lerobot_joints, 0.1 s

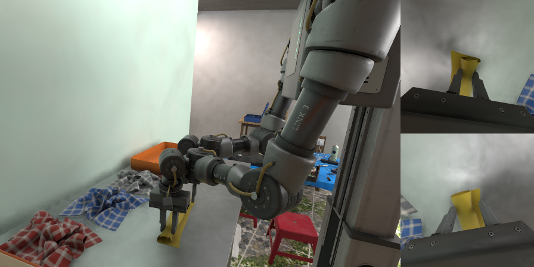R joints 11 -7 -36 79 30 -92 -88, 431 -50 30, 0 0 -100, -100 -8 0, 53. L joints 9 -2 -35 83 64 -94 -114, 417 136 27, 0 0 -100, 100 8 0, 23. Torso joints 916. Base. Camera 201 670 452, 25 -94 -21, -96 -27 8
{"right_j1.pos": 11.1, "right_j2.pos": -6.9, "right_j3.pos": -35.8, "right_j4.pos": 78.7, "right_j5.pos": 30.0, "right_j6.pos": -92.2, "right_j7.pos": -87.9, "right_grip.pos": 48, "left_j1.pos": 9.5, "left_j2.pos": -2.1, "left_j3.pos": -34.6, "left_j4.pos": 82.9, "left_j5.pos": 63.8, "left_j6.pos": -94.2, "left_j7.pos": -114.5, "left_grip.pos": 21, "t1.pos": 915.9, "forward.pos": 0.0, "left.pos": 0.0, "turn_left.pos": 0.0}

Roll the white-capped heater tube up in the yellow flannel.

{"right_j1.pos": 11.0, "right_j2.pos": -7.2, "right_j3.pos": -35.4, "right_j4.pos": 78.1, "right_j5.pos": 29.8, "right_j6.pos": -91.4, "right_j7.pos": -88.0, "right_grip.pos": 48, "left_j1.pos": 9.4, "left_j2.pos": -2.1, "left_j3.pos": -34.6, "left_j4.pos": 82.9, "left_j5.pos": 63.7, "left_j6.pos": -94.2, "left_j7.pos": -114.5, "left_grip.pos": 19, "t1.pos": 915.9, "forward.pos": 0.0, "left.pos": 0.0, "turn_left.pos": 0.0}
